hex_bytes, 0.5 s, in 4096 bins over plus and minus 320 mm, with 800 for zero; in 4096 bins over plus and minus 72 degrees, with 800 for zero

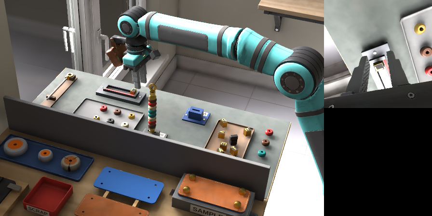R -47 1043 1515, 10 99 -6, -49 0 -87, 29. Base. Camera 1127, 2 60 80, 100 -3 0

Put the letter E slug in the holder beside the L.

B5C85E7EB7BF7BFB3BBBC800800800
